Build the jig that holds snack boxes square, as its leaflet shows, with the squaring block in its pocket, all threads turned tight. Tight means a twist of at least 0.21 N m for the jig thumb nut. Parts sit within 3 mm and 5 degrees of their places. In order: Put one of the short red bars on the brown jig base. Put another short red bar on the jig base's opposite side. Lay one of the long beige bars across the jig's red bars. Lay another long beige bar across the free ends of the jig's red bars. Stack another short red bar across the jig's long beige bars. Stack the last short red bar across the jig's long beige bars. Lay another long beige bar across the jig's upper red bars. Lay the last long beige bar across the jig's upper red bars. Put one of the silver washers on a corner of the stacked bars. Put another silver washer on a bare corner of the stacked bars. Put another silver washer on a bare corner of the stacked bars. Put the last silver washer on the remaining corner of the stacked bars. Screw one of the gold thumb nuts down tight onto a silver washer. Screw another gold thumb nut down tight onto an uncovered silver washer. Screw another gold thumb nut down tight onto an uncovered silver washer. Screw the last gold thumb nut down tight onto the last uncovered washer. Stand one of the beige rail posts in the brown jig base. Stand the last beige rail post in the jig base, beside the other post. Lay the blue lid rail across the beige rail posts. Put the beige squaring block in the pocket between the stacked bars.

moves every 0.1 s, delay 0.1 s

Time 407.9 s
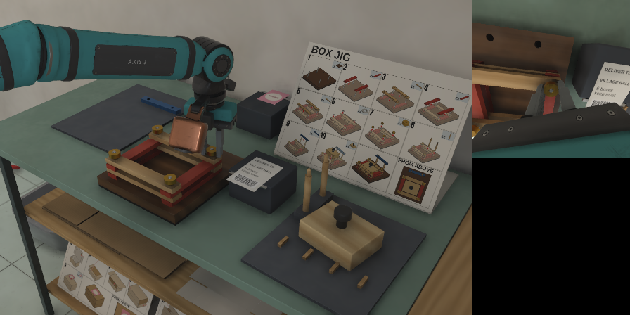C533 R483664506500600500595500469026

hold
hold
R499499500500509499500
R499499500500516499500
R499499500500522500500
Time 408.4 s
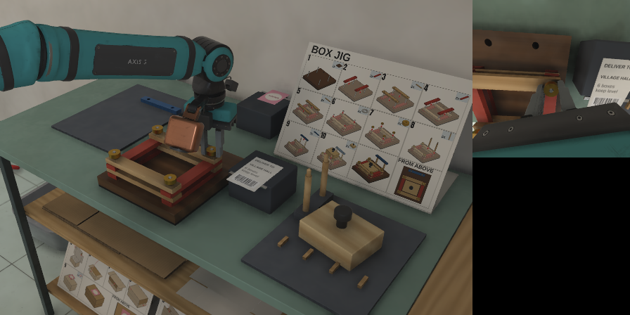C533 R484664507500600499592500460027

R499498499501522500500
R499498499501516500500
hold
hold
hold
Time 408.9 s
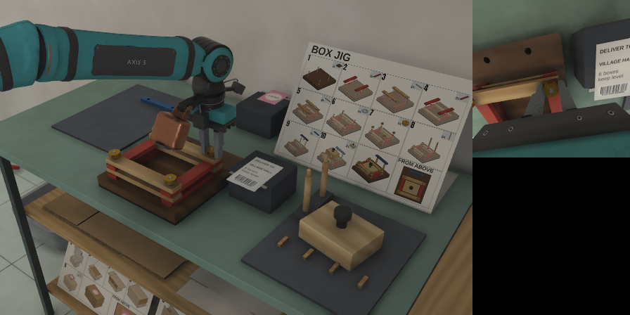C533 R483664506500600500582500443027

hold
R499498500500500500510
R499498500500500500507
hold
hold
R499499499500496500500
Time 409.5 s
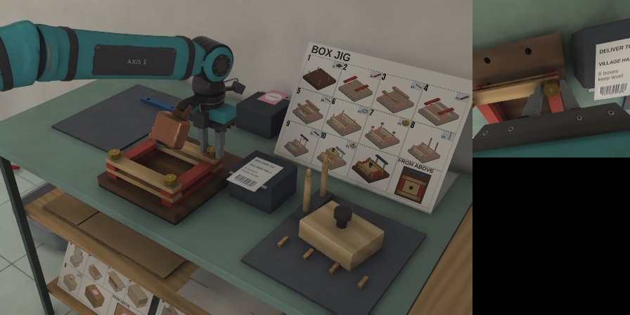C533 R484664507500600500582500443034

R499499499500489500500
R499499499500483500500
R498499500500480500500
R498499500500479500500
R499499500500478500500
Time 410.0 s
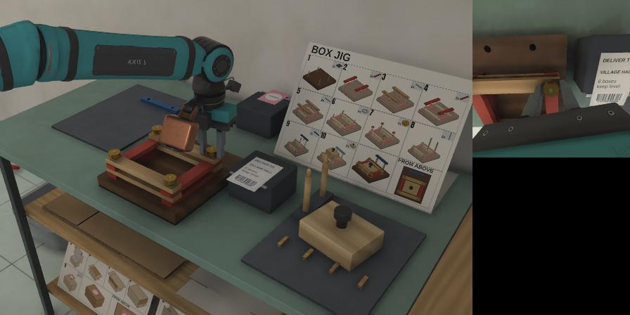C533 R483664506500600500593500463034

R499499499500482500500
hold
R499498499500496499500
R499498500
hold
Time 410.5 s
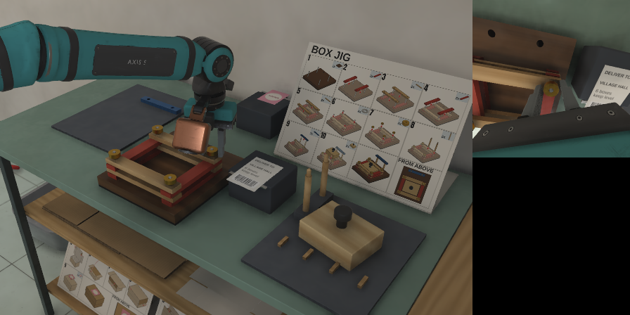C533 R483664506500600500598500479034

hold
R499499499500500500466
hold
hold
hold
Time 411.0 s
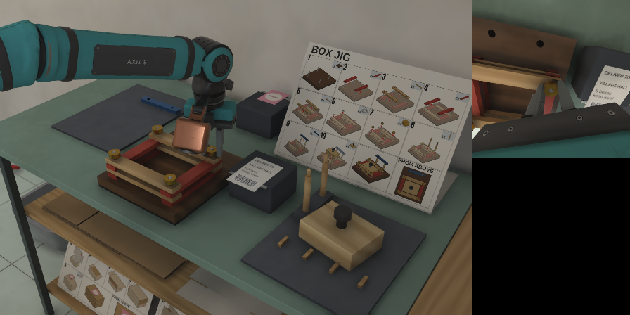C533 R483664506500600500598500479025

R499499500500505500500
R499499500500512500500
R499499500500515500500
hold
hold
R499499499500502500500
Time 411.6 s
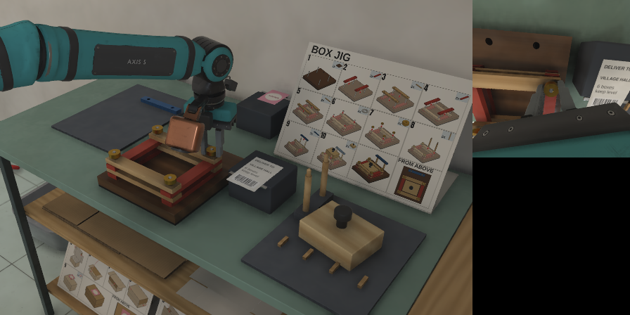C533 R484664507500600500594500466026

hold
hold
R499499499500509500500
R499499499500516500500
R499499500500522500500
R499499500500522500500
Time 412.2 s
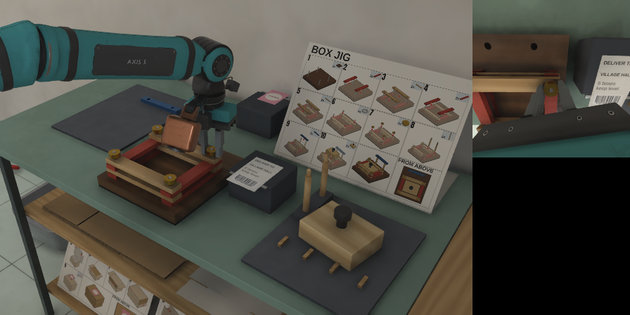C533 R483664506500600500589500455027

R499499500500516500500
hold
hold
hold
hold
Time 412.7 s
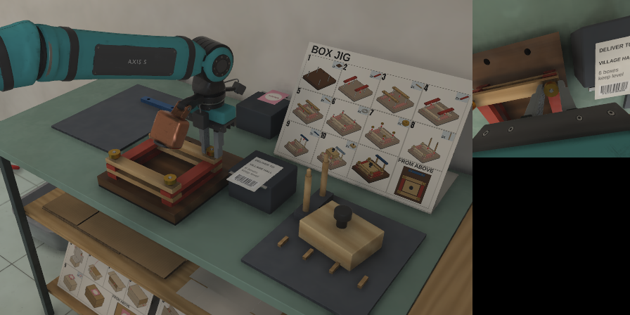C533 R484664506500600500581500441027

R499499499500500500510
R499499499500500500507
hold
hold
R499498500500496500500
R499498500500489500500
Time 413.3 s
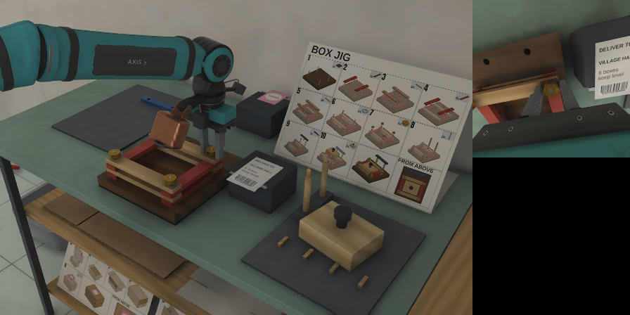C533 R484664506500600500581500441034

R499498500500483500500
R498499500500480500500
R498499499500479500500
R499499499500478500500
R499498499500482499500
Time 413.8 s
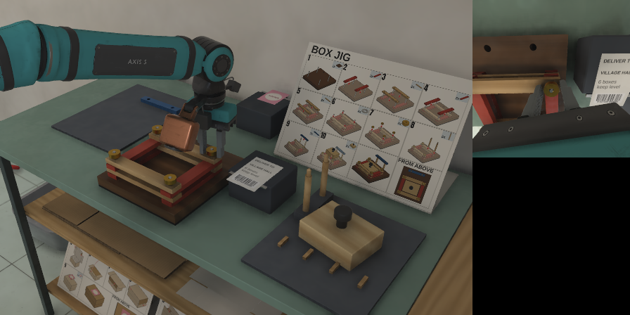C533 R483664506500600500593500464034

hold
hold
R499499500500499500500
hold
R499499500500500500466
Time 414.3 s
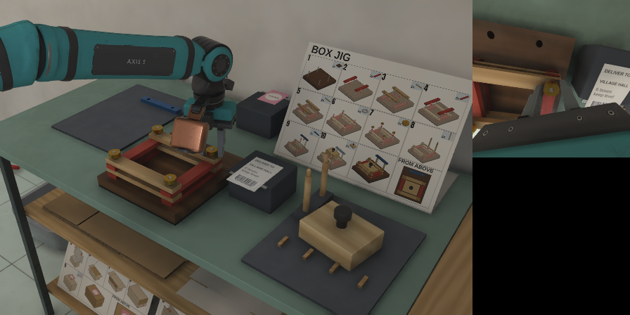C533 R483664506500600500597500476034

hold
hold
hold
R499499499500504500500
R499499499500512500500
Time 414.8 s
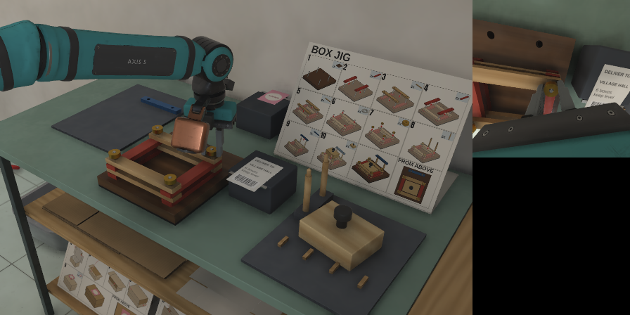C533 R483664507500600500597500476025

R499499499500515500500
hold
hold
hold
hold
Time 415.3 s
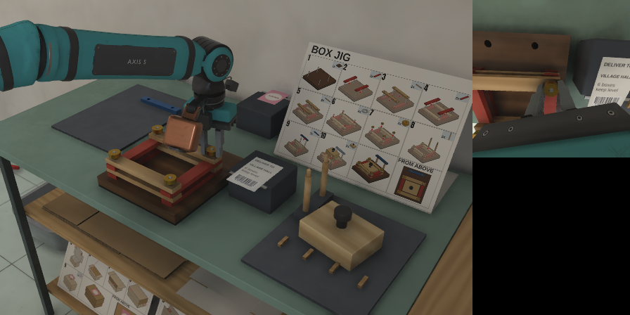C533 R483664506500600500593500464026

R499499500501501500510
R499499500501501500508
hold
R499498500500501500500
R499498500500493500500
R499498500500480500500
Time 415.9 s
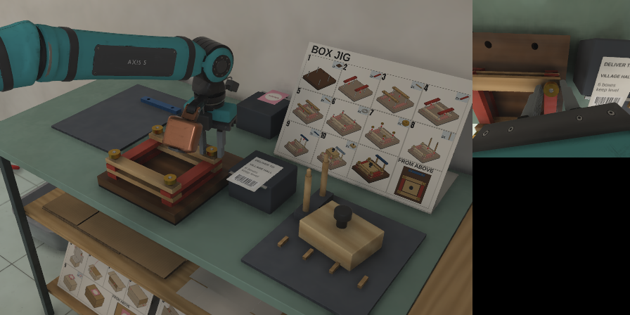C533 R483664507500600500593500463034

R499499499500471500500
R499499499500471499500
R499499499500471499500
R498498500500468499500
R499499500500471500500
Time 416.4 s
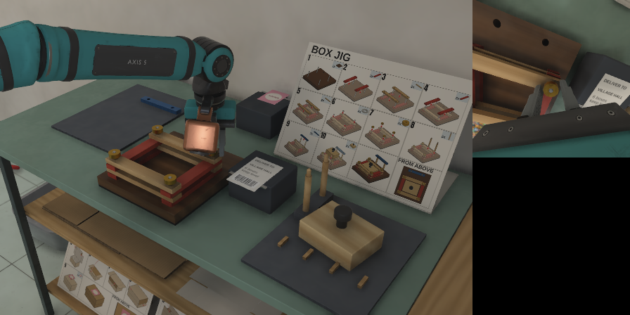C533 R484664506500600500600500503034

R499499500500482500500
R499499499
hold
hold
R499499500500500500466
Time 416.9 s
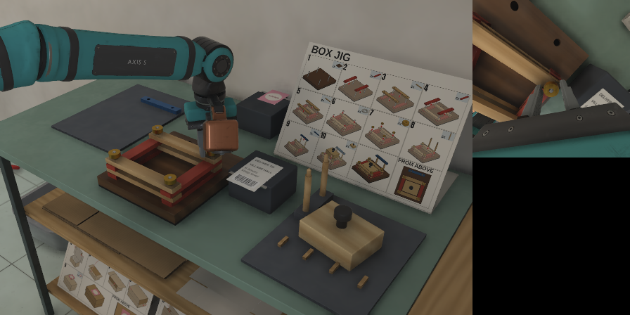C533 R483664506500600500597500524034

hold
hold
hold
R499498500500501500500
R499498500500508500500
R499498500500514500500
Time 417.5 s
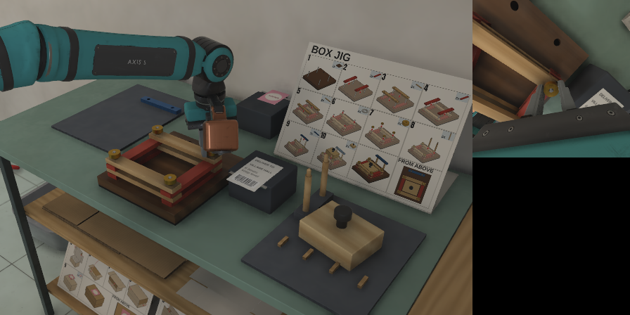C533 R483664506500600500597500523027

R499499499500513499500
R499499499500508500500
R499499499500503500500
hold
hold
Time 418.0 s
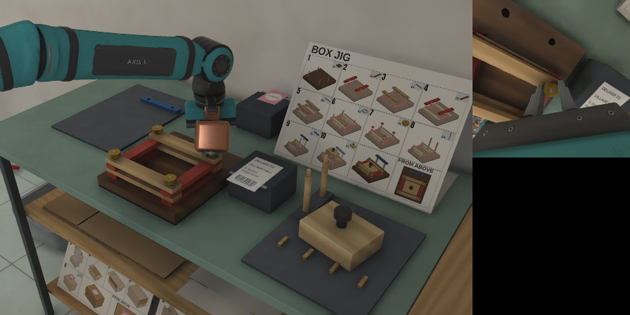C533 R483664506500600500599500510027

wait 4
R499499499500508500500
R499499499500516500500
R499499499500523500500
R499499500500524500500
R499499500500524500500
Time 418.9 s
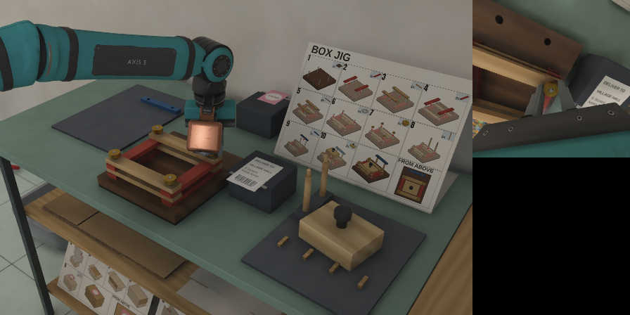C533 R483664506500600500600500491026

R499499500500522500500
R499499499500516500500
hold
hold
hold
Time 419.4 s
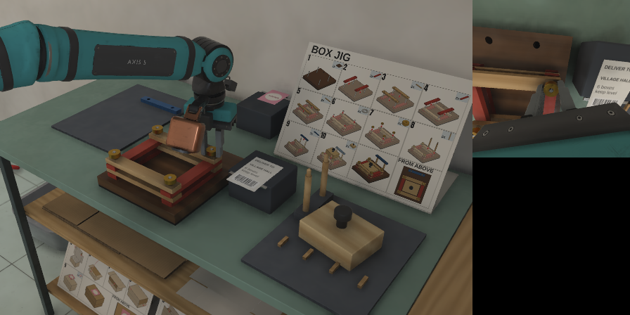C533 R483664506500600500595500468026

R499499500
hold
R499499500500505500500
R499499500500511500500
R499499500500517500500
R499499499500520500500
R499499499500517500500
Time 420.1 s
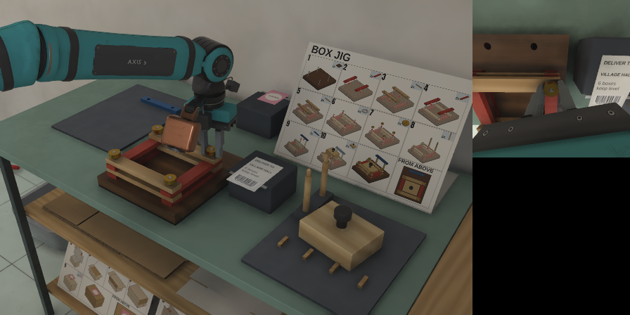C533 R483664506500600500590500456027

hold
R499499500500505500500
hold
hold
hold
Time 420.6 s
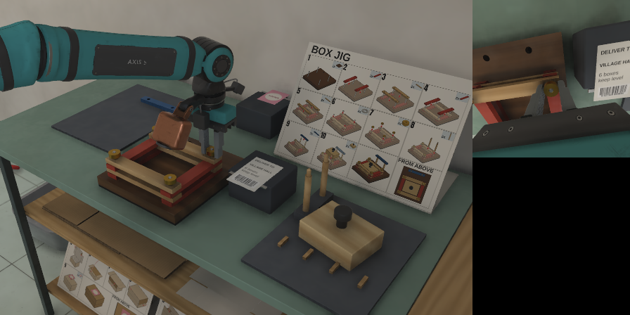C533 R483664506500600500583500445027

R499499500500500500510
R499499499500500499507
R499499499500498499500
R499498499501487500500
R499498500500473500500
